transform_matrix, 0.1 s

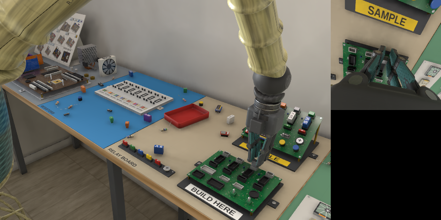R 696 -491 61, 1 0 -100, 10 -99 0, 15. Base. Camera 56 -838 556, 58 67 -46, 76 -65 0
matrix: 0.994 0.105 0.008 0.696 0.105 -0.994 0.000 -0.491 0.007 0.001 -1.000 0.061; gripper: 0.015
base: 0.000 0.000 0.000

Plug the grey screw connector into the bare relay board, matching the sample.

matrix: 0.994 0.105 0.009 0.696 0.105 -0.994 0.000 -0.488 0.009 0.001 -1.000 0.058; gripper: 0.009
